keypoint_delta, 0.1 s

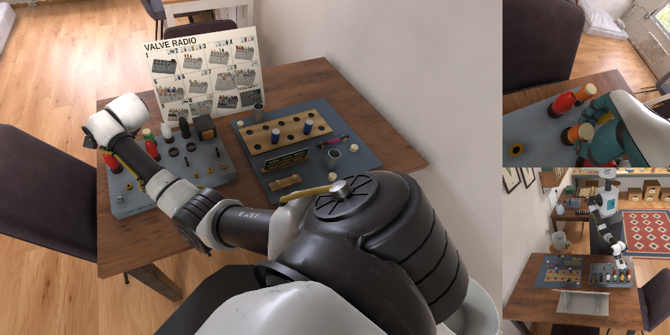R -356 587 481, 4 100 -2, -80 4 60, 23, tips 15 26 124, 24 63 126, 7 63 125, -10 43 56, -22 42 51. Base. Head -49 53. Camera 698, 2 81 59, 100 -2 0

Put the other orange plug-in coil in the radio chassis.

R500501500488500509511499492t500505499i499496500m500498499r500499500l501499500 B500500500 E500500
